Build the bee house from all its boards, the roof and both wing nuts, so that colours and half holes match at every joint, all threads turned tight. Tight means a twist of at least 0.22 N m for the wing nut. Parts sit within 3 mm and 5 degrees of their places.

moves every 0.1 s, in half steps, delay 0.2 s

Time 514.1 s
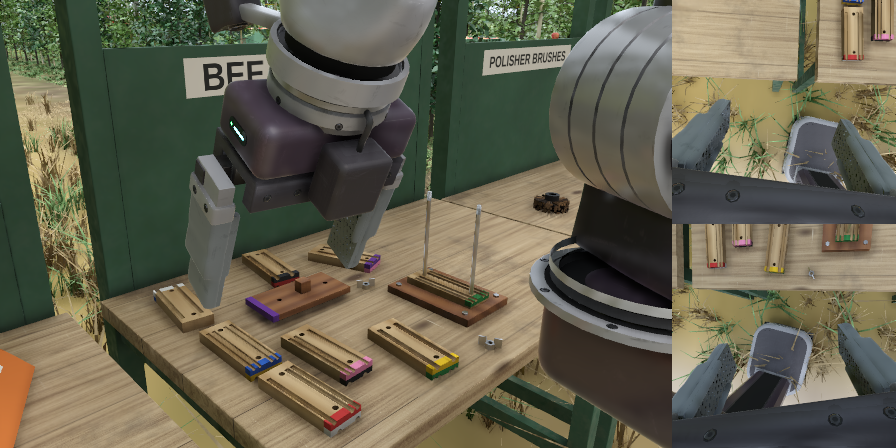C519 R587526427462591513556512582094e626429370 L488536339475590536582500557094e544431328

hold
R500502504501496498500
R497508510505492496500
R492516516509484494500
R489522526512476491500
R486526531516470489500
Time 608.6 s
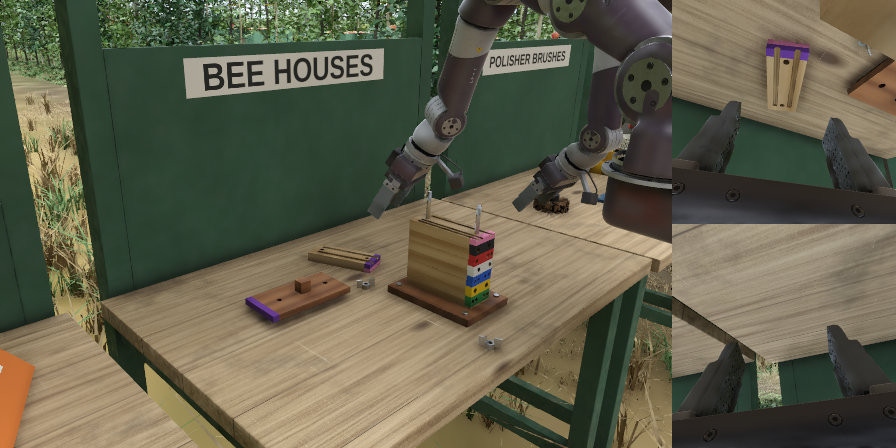C519 R608598569463577552418500442076e635485530 L520591533456586526449500414076e562482485

L448568524506492506500
L460552516506500509500
L473532509507506511500
L485514505
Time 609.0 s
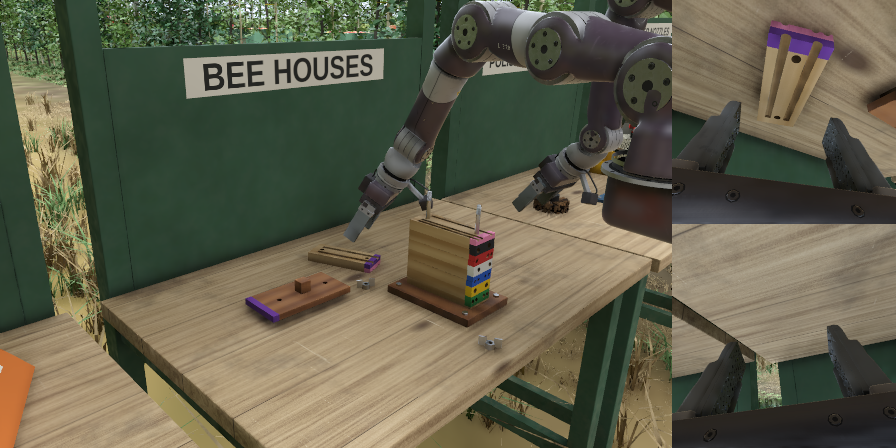C519 R608598569463577552418500442076e635485530 L507607541454586521459500409076e556504489

L497502501502502504500
hold
L501498498
L501500498
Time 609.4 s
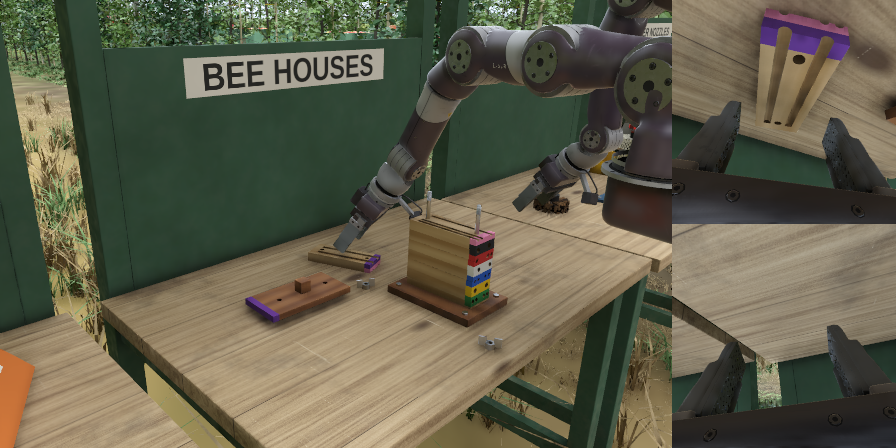C519 R608598569463577552418500442076e635485530 L503612542450583525456500410076e555511489

L498510499500502500500
L495522501500504500500
L492532502
L495538501500502500500
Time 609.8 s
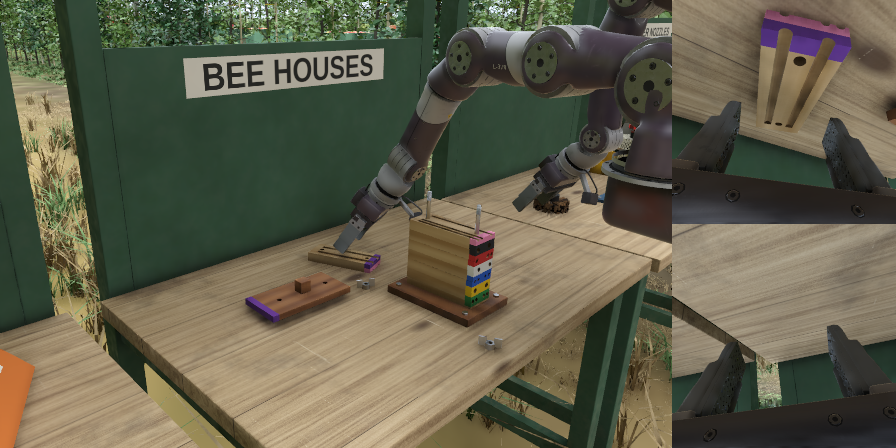C519 R608598569463577552418500442076e635485530 L503613542450583525456500410076e555512489

L497532501
L498518499
L501506498
hold
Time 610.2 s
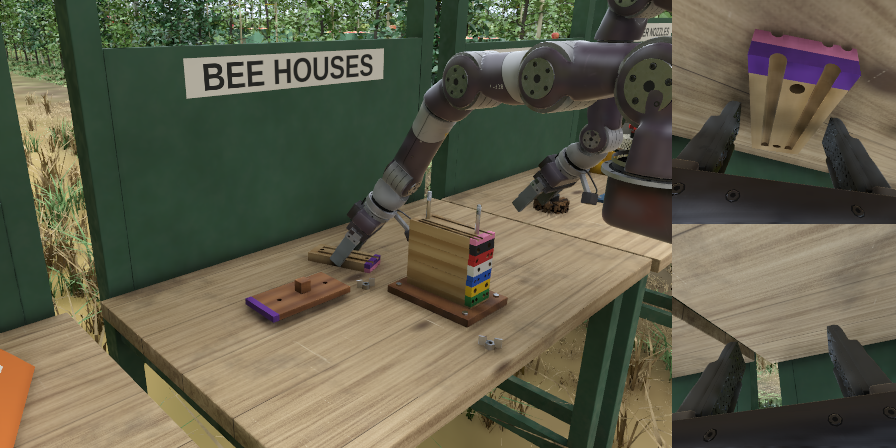C519 R608598569463577552418500442076e635485530 L502621543451583525454500411076e554521489

L501498498
L501498498502500501460
L502498497502500501460
L502496497500500500460
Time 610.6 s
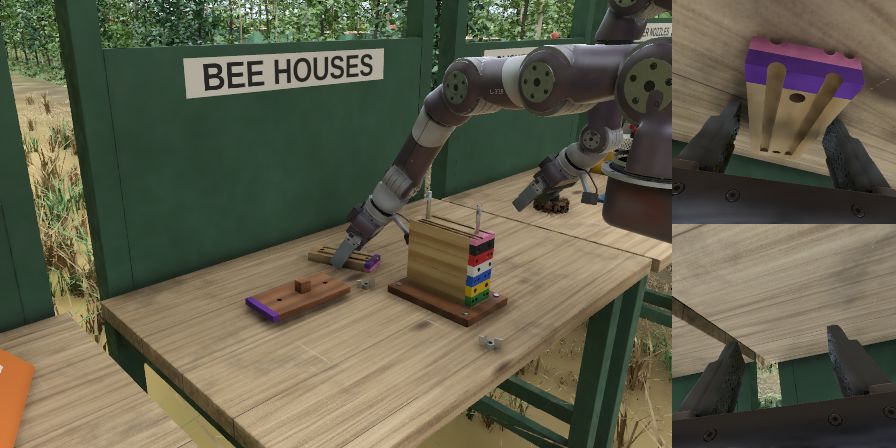C519 R608598569463577552418500442076e635485530 L501622543451583526454500411076e554523488

L501496498500500500490
L501498498500500500490
L502498497500500500490
hold
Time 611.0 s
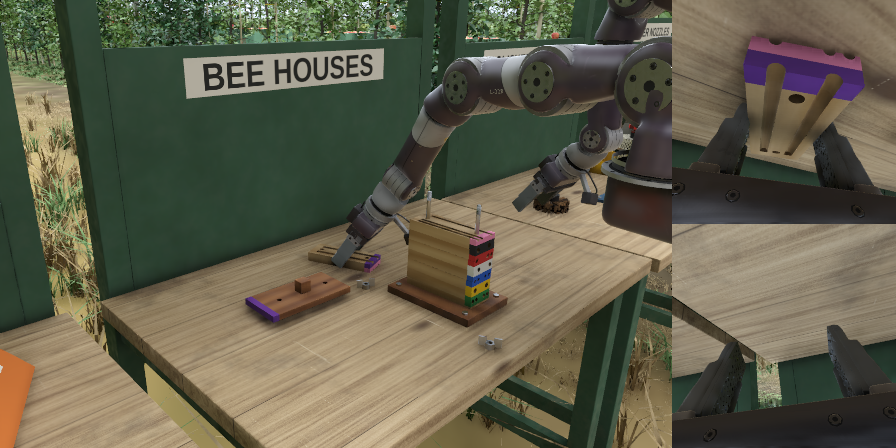C519 R608598569463577552418500442076e635485530 L501622543451583526454500411057e554522488

hold
hold
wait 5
L505478496
L506456494500496500500
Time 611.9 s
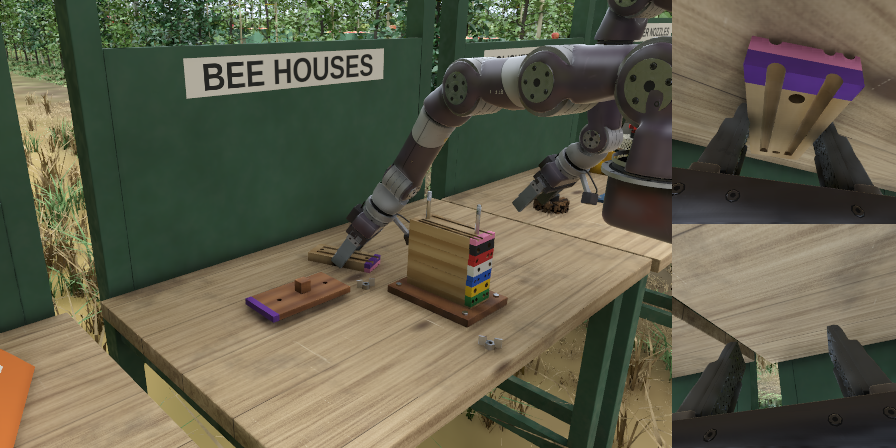C519 R608598569463577552418500442076e635485530 L501622543451583526454500411057e554523488

L512432488500488500500
L518412483499484502500
L522400476
L526398469500500500500
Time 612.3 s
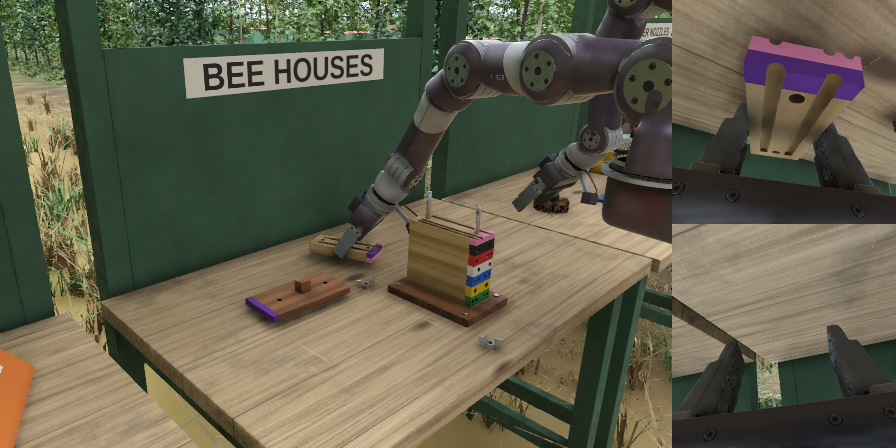C519 R608598569463577552418500442076e635485530 L502614543450583524458501409057e555513489

L528404458500506500500
L526406450498508499500
L527414439498512499500
L528420431498514499500
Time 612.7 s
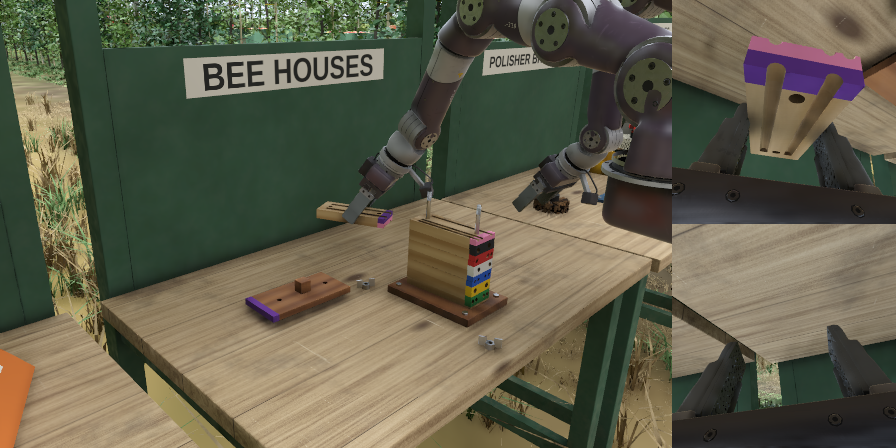C519 R608598569463577552418500442076e635485530 L507593537448582524459501409057e558490486

L529432422498514499500
L531442414498514499500
L535452409498514499500
L537462405498514499500e514444434
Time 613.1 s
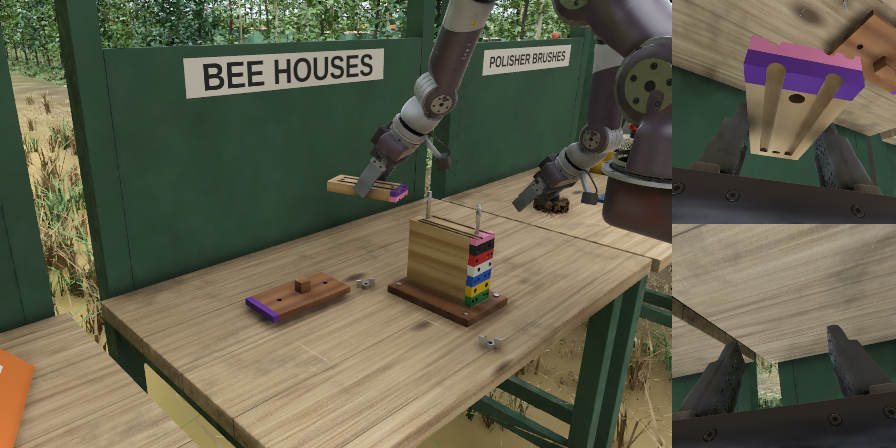C519 R608598569463577552418500442076e635485530 L513575523451583529450500414057e561469475

L539472402498516499500
L541482401499516497500
L546492402498514499500
L550500402498514499500
